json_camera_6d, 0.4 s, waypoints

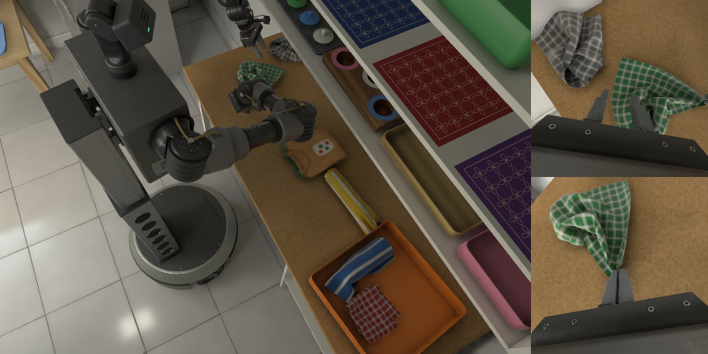R -49 -301 1596, 18 -14 97, 94 31 -13, 2. L -16 -525 1644, 41 50 76, -33 86 -39, 38. Base. Camera 2175, 2 -44 -90
{"right": {"position": [-0.049, -0.301, 1.596], "rotation": [0.288, -0.939, -0.189, 0.940, 0.314, -0.130], "gripper": 0.002}, "left": {"position": [-0.016, -0.525, 1.644], "rotation": [0.851, 0.086, -0.519, -0.326, 0.860, -0.392], "gripper": 0.038}, "base": [0.000, 0.000, 0.000]}

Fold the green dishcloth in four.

{"right": {"position": [-0.049, -0.301, 1.596], "rotation": [0.281, -0.941, -0.188, 0.943, 0.307, -0.126], "gripper": 0.000}, "left": {"position": [0.029, -0.493, 1.650], "rotation": [0.821, 0.145, -0.552, -0.414, 0.817, -0.400], "gripper": 0.038}, "base": [0.000, 0.000, 0.000]}
